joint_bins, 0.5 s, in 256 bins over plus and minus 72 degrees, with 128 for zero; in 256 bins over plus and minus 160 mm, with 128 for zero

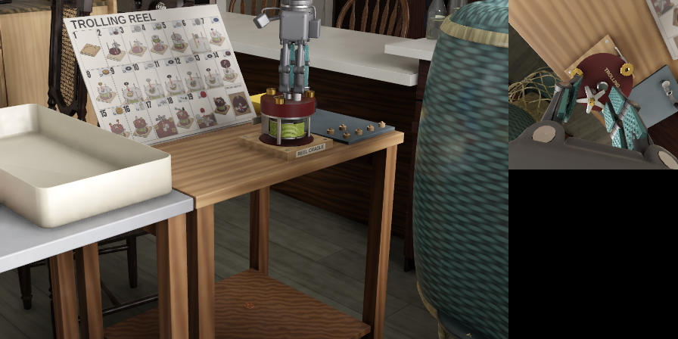R joints 147 32 47 122 -50 -65 33, 568 -91 147, 0 0 -100, 50 -87 0, 50. Torso joints 439. Camera -363 1101 473, 62 -71 -33, -75 -66 1

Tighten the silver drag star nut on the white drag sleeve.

144 113 107 129 147 144 216 91 128
